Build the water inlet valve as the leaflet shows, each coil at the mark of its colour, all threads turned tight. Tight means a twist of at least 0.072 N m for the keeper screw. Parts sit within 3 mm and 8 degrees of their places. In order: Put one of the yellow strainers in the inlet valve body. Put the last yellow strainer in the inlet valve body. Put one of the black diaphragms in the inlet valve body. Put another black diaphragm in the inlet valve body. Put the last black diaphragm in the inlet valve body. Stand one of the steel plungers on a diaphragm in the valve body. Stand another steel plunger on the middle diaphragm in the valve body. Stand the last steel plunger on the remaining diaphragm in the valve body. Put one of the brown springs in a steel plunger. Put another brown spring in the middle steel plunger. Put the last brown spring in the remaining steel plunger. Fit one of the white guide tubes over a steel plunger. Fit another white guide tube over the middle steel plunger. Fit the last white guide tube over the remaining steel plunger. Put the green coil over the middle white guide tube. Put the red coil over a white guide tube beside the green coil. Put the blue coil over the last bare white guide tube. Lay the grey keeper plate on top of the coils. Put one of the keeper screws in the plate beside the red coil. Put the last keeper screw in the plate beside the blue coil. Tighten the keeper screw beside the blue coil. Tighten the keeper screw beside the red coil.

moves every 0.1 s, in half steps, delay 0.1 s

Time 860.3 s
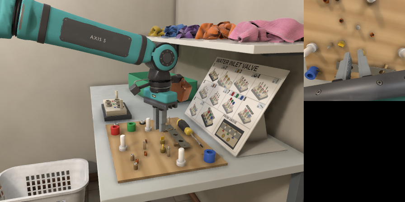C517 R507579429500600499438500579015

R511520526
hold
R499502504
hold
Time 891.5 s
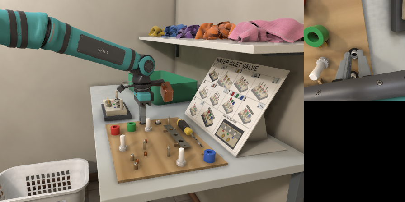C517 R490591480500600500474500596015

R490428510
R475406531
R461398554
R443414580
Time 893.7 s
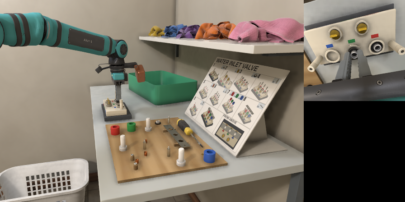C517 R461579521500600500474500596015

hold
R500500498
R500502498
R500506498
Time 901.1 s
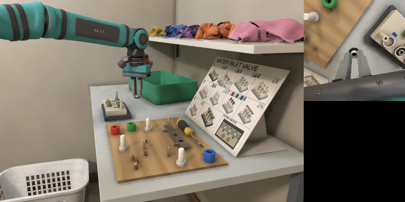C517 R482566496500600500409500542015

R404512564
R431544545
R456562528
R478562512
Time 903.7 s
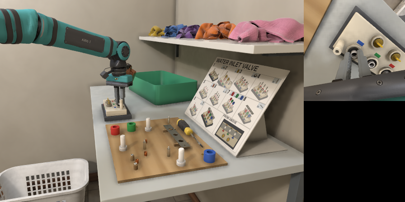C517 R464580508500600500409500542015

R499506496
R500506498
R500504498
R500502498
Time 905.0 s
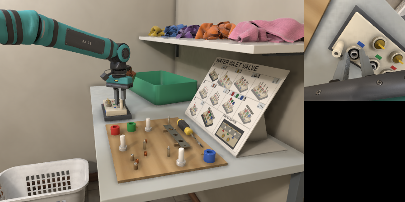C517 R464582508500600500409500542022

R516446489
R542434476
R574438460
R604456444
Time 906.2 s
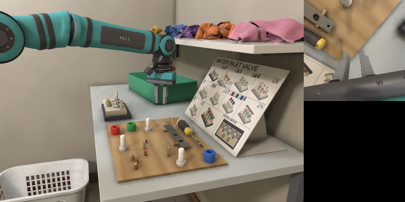C517 R512574485499600500409499542022

R535538481
R515528491
hold
hold
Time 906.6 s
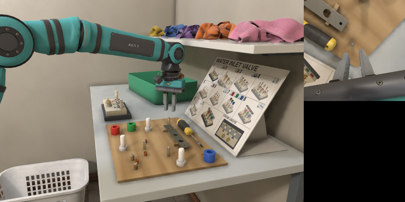C517 R519581482500600500409500542022

R498498498
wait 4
R496496501
hold
hold
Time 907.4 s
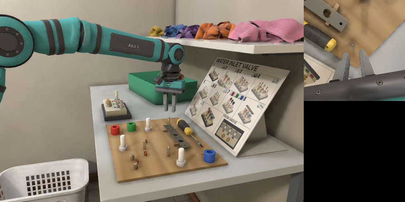C517 R519581482500600500409500542022

hold
R498498488
R496498478
R496498478
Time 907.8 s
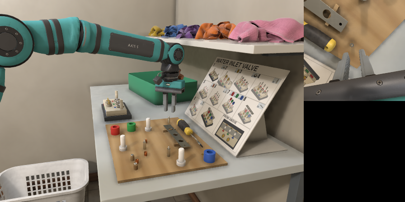C517 R519581481500600500409500542022

hold
hold
hold
hold
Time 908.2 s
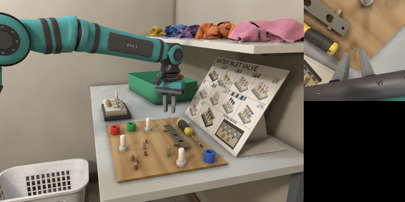C517 R518581479500600500409500542022

R497516496
R495536495
R495548495
R497542496
R499526496
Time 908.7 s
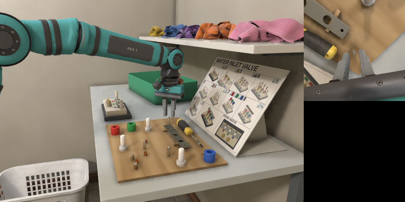C517 R518586479500600500409500542022

R500510498
hold
hold
R498496498500500500478
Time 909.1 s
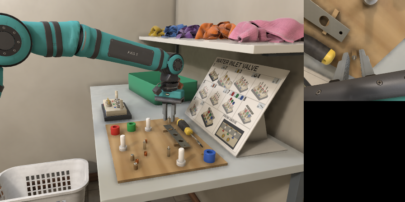C517 R518590479500600500409500542022

hold
hold
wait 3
R500494500
R498484500
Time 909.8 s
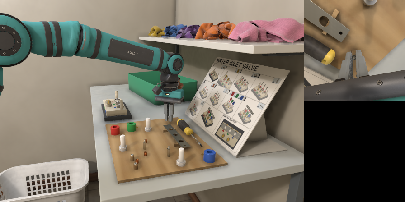C517 R518590479500600500409500542008

R491454506
R479424516
R453408541
R427414566
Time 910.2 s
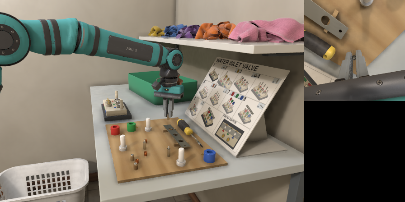C517 R517583480500600500409500542008

R405434589
R392456599
R387476604
R385488605
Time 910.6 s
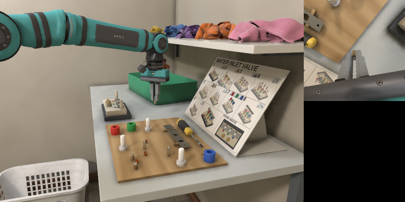C517 R501571494500600500409500542008

R385496605
R385502605
R387506604
R390508600
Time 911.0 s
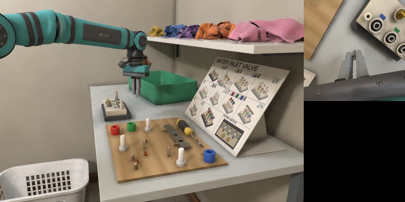C517 R480570513500600499409500542008

R403512589
R418514574
R442520551
R465522529
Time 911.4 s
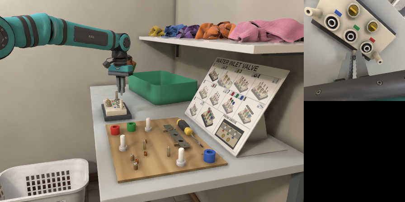C517 R462573529500600499409500542008

R484514511
hold
R498498498
hold
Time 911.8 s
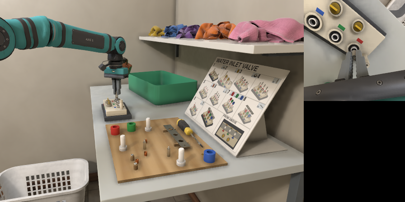C517 R457576533500600500409500542008

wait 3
R501496496
hold
R501496496
hold
hold
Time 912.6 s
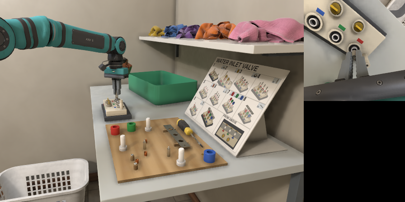C517 R458576533500600500409500542008

R500500498
R500504498
R500506498
R500504498
R500502498
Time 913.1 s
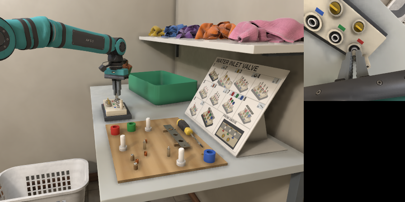C517 R458577533500600500409500542008

hold
R500500498
R499502496
R499506496
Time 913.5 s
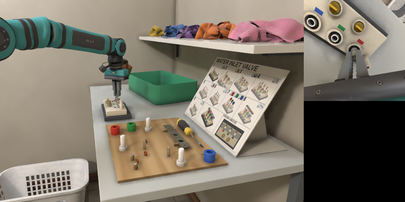C517 R458578533500600500409500542008

R499506496
R500504498
R500502498
hold
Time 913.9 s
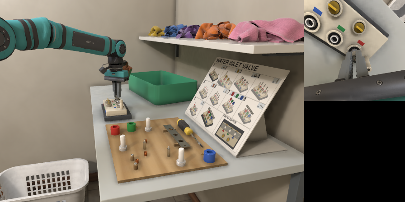C517 R458579533500600500409500542008

hold
hold
R499498496500500500513
hold
hold
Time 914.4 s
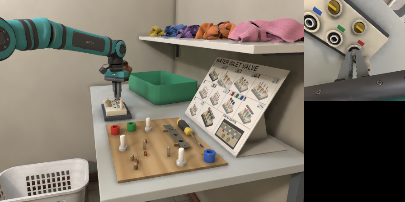C517 R458579533500600500409500542018

R500496498
R500484498
R498464498
R503448485500502500500
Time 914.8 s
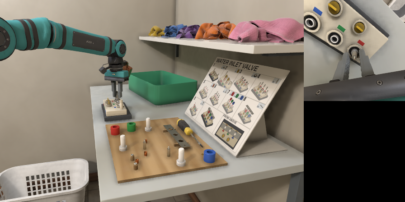C517 R458579533500600500409500542021

R510442464500506498500
R523450427500512500500
R533464390502520500500
R542482364502526500500
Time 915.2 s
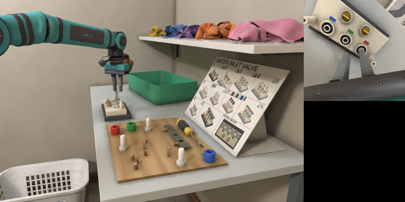C517 R460570525500600500412500547021

R544492352500532500500
R545500349498536500500
R547506349498538500500
R547508349500540498500
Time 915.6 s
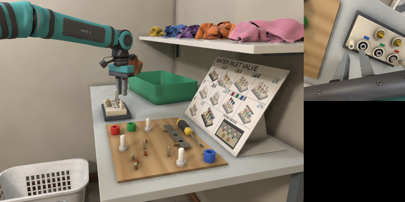C517 R469569500500600500423500564021

R545510349500540498500
R545512349500540498500
R545512349498540500500
R548514351498540500500
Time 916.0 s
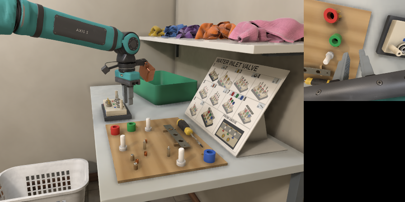C517 R478571473500600501441500581021

R548514351498538500500
R546516351500536498500
R546518351500532498500
R542520362498526498500
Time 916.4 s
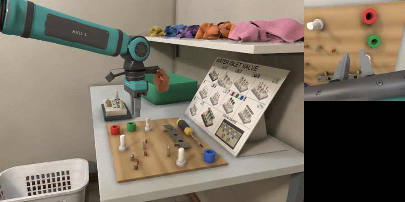C517 R487574446500600501462499592021

R537522381498520500500
R528522409498514500500
R517524440
R510520468
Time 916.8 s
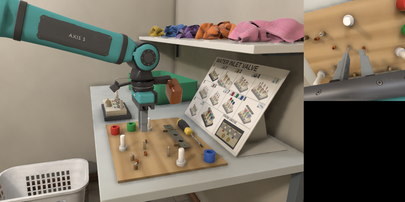C517 R493578426499600501474499596021

R504512487
R499504496
hold
hold
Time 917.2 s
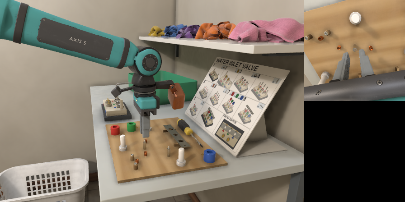C517 R494581424500600500474500596021

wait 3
R498498502
R496498503
hold
hold
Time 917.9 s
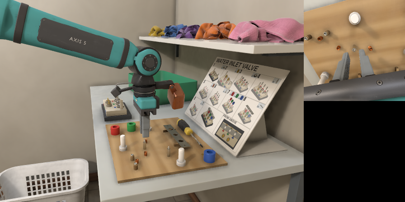C517 R494581424500600500474500596021

hold
R500518500
R500538498
R500548498
R500542498
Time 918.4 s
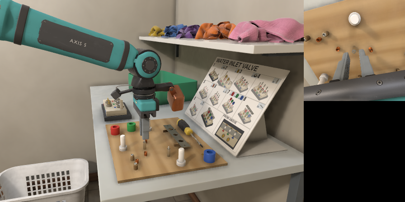C517 R494584424500600500474500596021

R498526500
hold
hold
hold
